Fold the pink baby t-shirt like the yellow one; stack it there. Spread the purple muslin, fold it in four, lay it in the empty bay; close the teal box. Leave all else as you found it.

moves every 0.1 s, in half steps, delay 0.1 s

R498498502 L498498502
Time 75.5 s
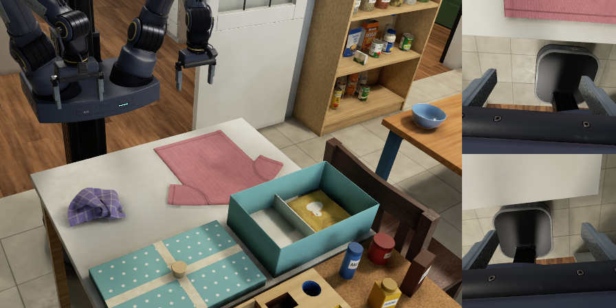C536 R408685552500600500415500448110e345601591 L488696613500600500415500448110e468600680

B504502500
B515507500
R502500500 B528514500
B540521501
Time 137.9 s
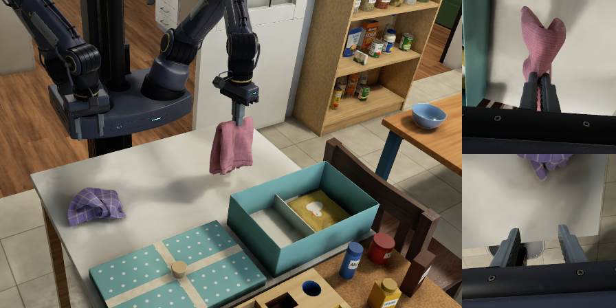C536 R419697528501600500414501448050e364603572 L524686542505600492430509571004e511612623

L515492492498472502500
L513494494498472502500
L512496498498472502500
L512498502498470502500
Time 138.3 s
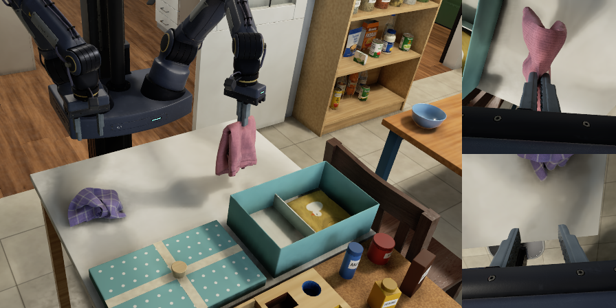C536 R419697528501600500414501448050e364603572 L527685541505600492417508554004e511613622

L511498507498470502500
L511498507498468502500
L511496507498468502500
L513498506498468502500
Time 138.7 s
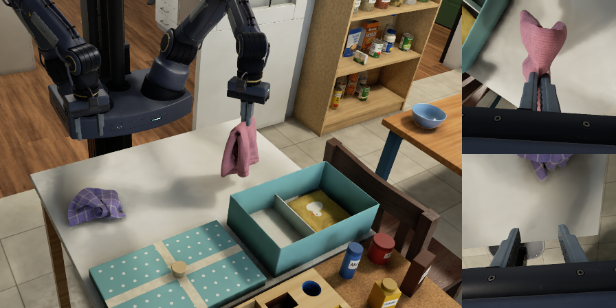C536 R419697528501600500414501448050e364603572 L529685542505600493406507533004e510612622

L513498506498466502500
L513496506498466502500
L513496506498464502500
L515498508498464502500
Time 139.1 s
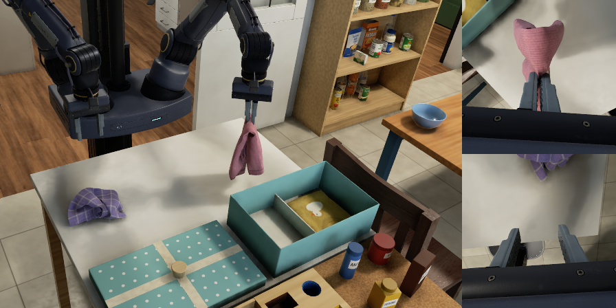C536 R419697528501600500414501448050e364603572 L532684543505600493400506508004e510612622

L515498508498464502500
L515496508498464502500
L515496508498464502500
L515498508498464502500
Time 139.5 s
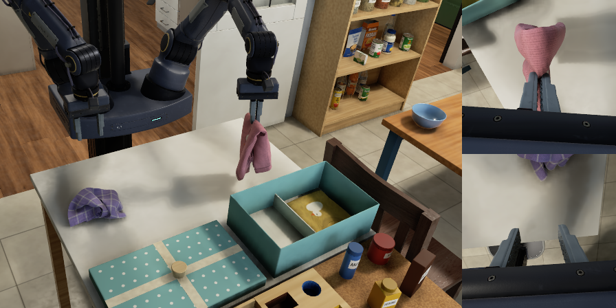C536 R419697528501600500414501448050e364603572 L536684544505600493402504480004e510612622

L515498506498462502500
L515498506498462502500
L515498508498462502500
L515496508496462502500
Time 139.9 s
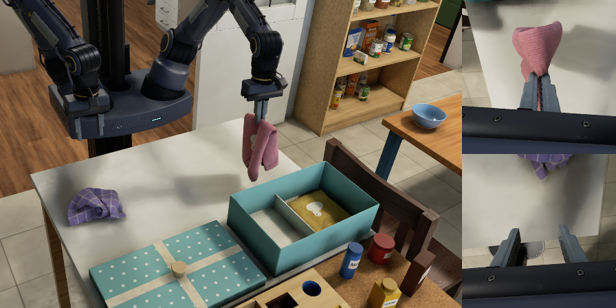C536 R419697528501600500414501448050e364603572 L539684545505600493412502453004e509612622

L515496508496464502500
L515498508499462504500
L515498508499462504500
L515498508498462502500
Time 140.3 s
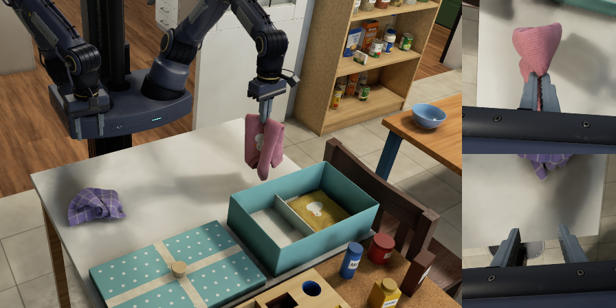C536 R419697528501600500414501448050e364603572 L543684546504600493429498430004e509612621

L515496508498464502500
L515496506498464502500
L515498508498464502500
L515498508498464502500
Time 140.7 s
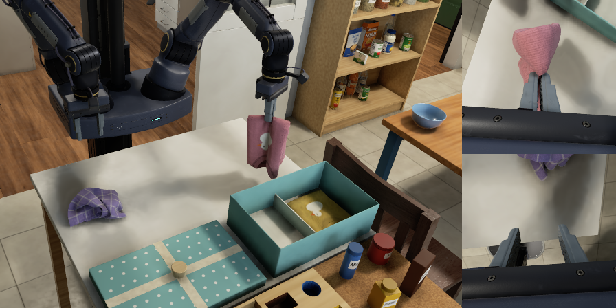C536 R419697528501600500414501448050e364603572 L546684548505600493451496413003e509612621

L515496508498464502500
L515498506498464502500
L513498506496464502500
L513498506498464502500
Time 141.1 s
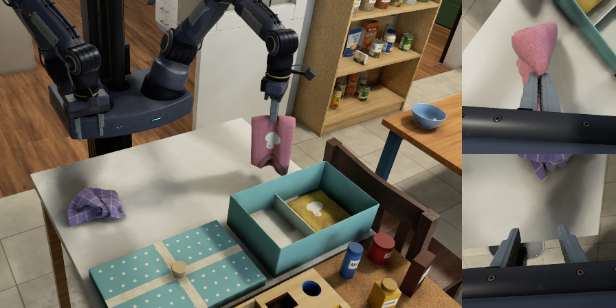C536 R419697528501600500414501448050e364603572 L550683549505600493477494403003e509612620

L513496506498466502500
L511498507498468502500
L511498507498468502500
L511498507498468502500
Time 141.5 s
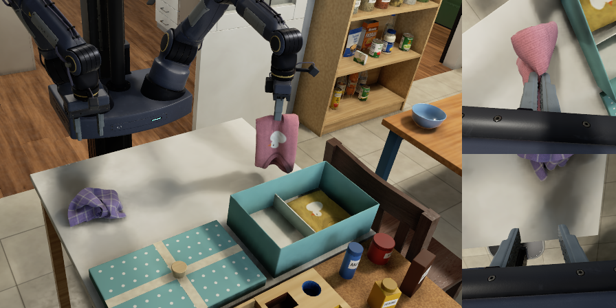C536 R419697528501600500414501448050e364603572 L553683550504600493502493400003e509612620

L511498507498470502500
L511498505498470502500
L509498505498470502500
L509498505498472500500
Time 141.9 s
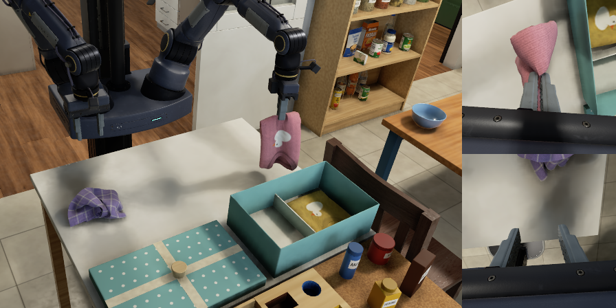C536 R419697528501600500414501448050e364603572 L555683551504600493525492403003e509613619

L507496505498474500500
L507496505498474502500
L507498505498476502500
L504498503498476502500
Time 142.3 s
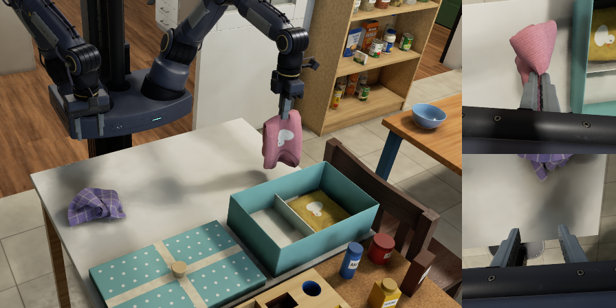C536 R419697528501600500414501448050e364603572 L557683551504600493543492410003e509613619

L502498504498478502500
L502498504500480500500
L500498502500488500500
hold
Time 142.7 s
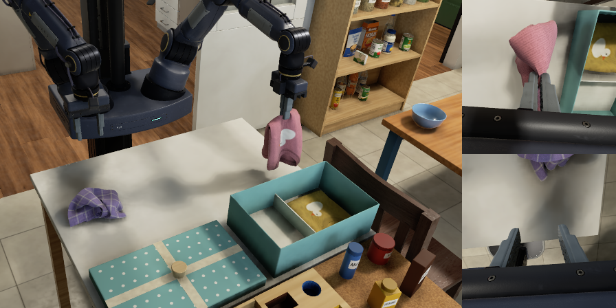C536 R419697528501600500414501448050e364603572 L557683552505600493555492417003e508613618

hold
hold
hold
hold
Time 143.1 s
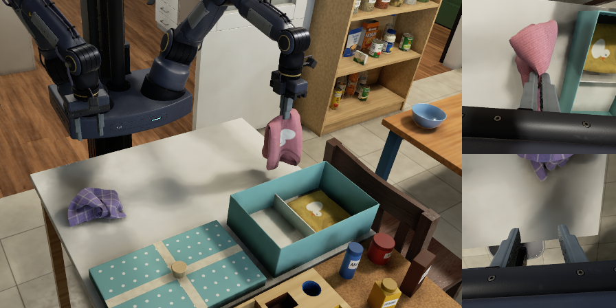C536 R419697528501600500414501448050e364603572 L557683551504600493555492417003e508613618

hold
hold
hold
hold
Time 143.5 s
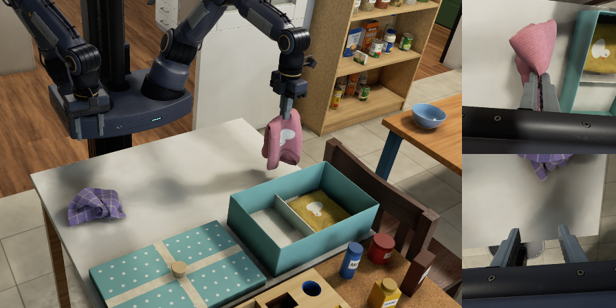C536 R419697528501600500414501448050e364603572 L557683551504600493555492417003e508613618

hold
hold
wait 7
L500496502
R500488502e501490496 L500488502e504490501
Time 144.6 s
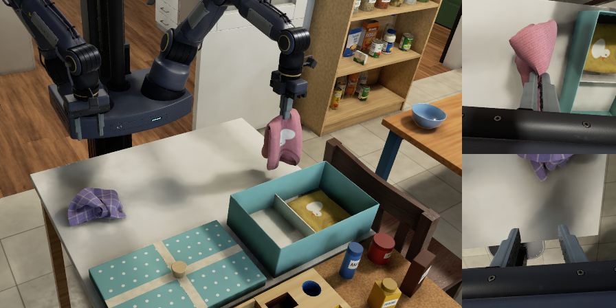C536 R419697528501600500414501448050e364603572 L558682551504600493555492417003e508613618

R500472502e501474496 L498474502e504474501
R498458502e502462498 L498458502e502462500
R498450502e500458502 L500448502e500460498
R498446500e500458502 L500446502e500458498
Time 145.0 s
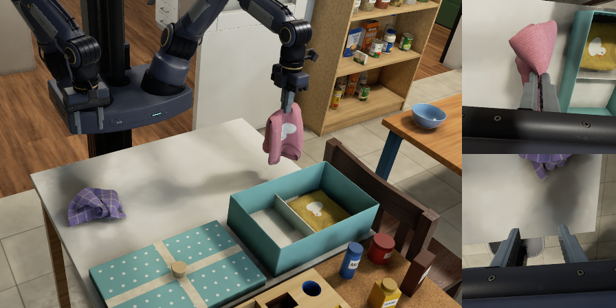C536 R419689528501600500414501448050e364596572 L558674551504600493555492417003e509606619

R500450500e500458498 L498450502e500458498
R500458502e501460496 L498456502e500458498
R499464504e503462496 L500460502e502462498
R498460502e501460496 L500460502e502460498
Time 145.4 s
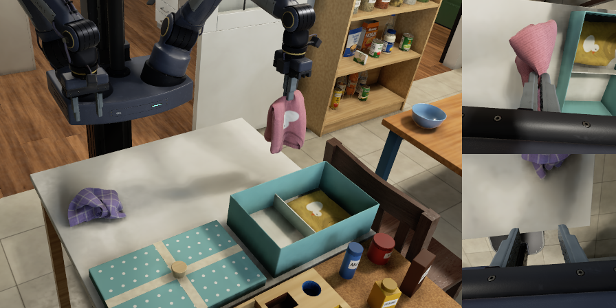C536 R420679528501600500414501448050e364586573 L557664551504600493555492417003e509596619

R498458502e501460496 L500460502e502460498
R498466502e503460492 L498464502e502460498
R498480502e503472492 L498478502e502472498
hold
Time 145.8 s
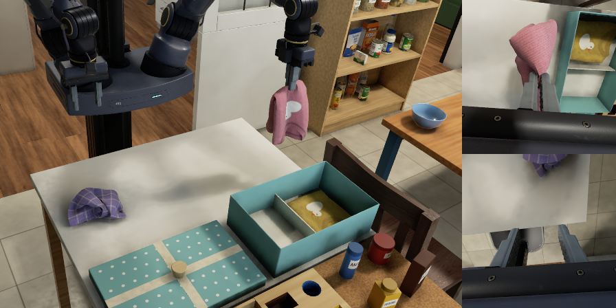C536 R419672528501600500414501448050e364578572 L558658551505600493555491417003e509588619

hold
R500498502
hold
hold
hold
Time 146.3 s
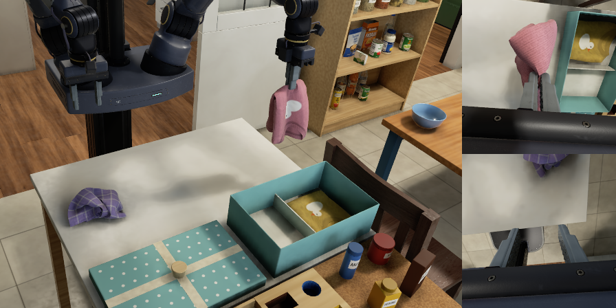C536 R420673528501600500414501448050e364578572 L558658552504600493555492417003e509588619

B504500500
B513500500
B525500500
B538500500
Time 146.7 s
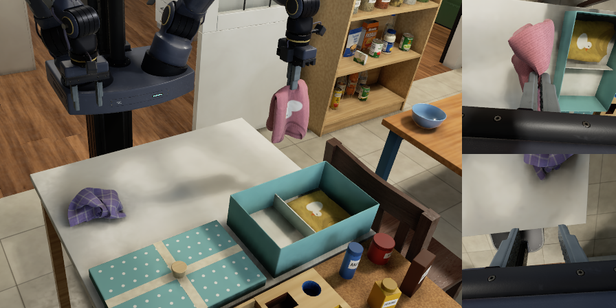C536 R422672524501600500414501448050e367578567 L560657548505600492555491417003e512588614

B548500500
B555500500
B559500500
B561500500
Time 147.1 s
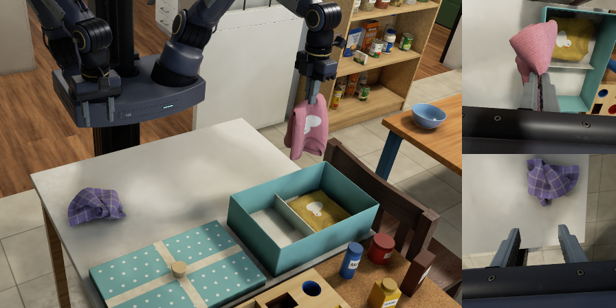C536 R435672504501600500414501448050e379578547 L573658527504600493555491417003e524588594

B558500500
B555500500
B547500500
B538500500
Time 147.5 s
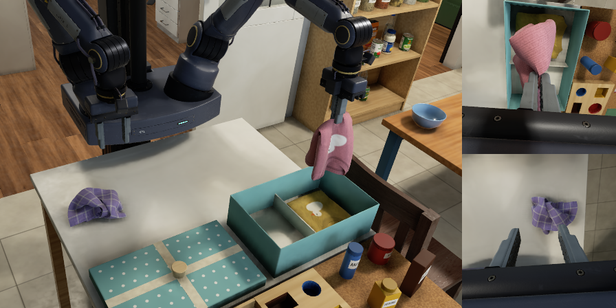C536 R448673483500600500414501448050e392578527 L586658506504600493555492417003e537588574

B527500500
B514500500
hold
hold
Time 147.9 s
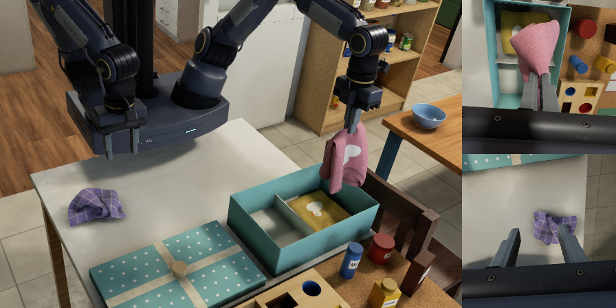C536 R451672477501600500414501448050e396578521 L589658500504600493555492417003e540588568

hold
L502502498
hold
hold
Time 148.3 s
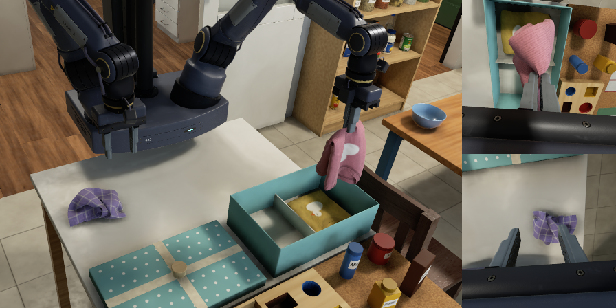C536 R451673477501600500414501448050e396578520 L589658500504600493555492417003e541588567

hold
L498498502
hold
hold
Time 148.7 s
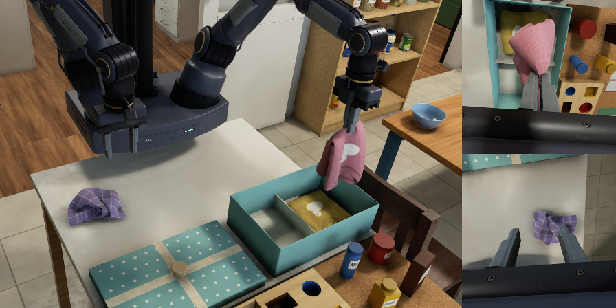C536 R451672477501600500414501448050e396578520 L589658500504600493555492417003e540588567

hold
hold
hold
hold
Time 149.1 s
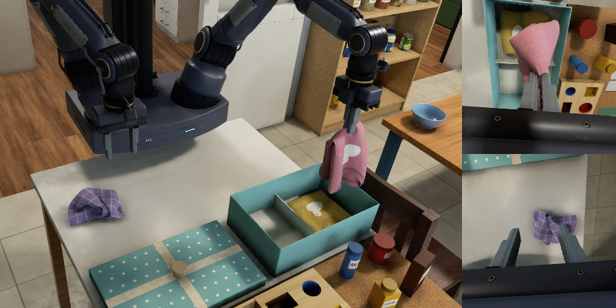C536 R451672477501600500414501448050e396578520 L589658500504600493555492417003e540588567

hold
hold
hold
hold
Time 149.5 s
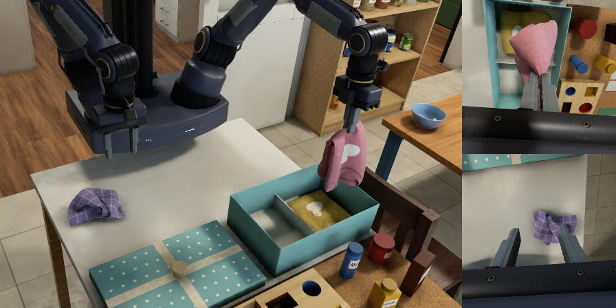C536 R451672477501600500414501448050e396578520 L589658500504600493555492417003e540588567

hold
hold
hold
hold
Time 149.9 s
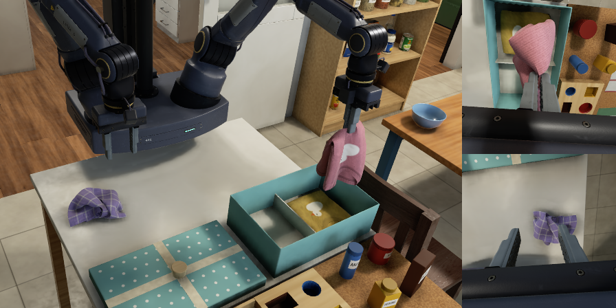C536 R451672477501600500414501448050e396578520 L589658500504600493555492417003e540588567

hold
hold
hold
hold
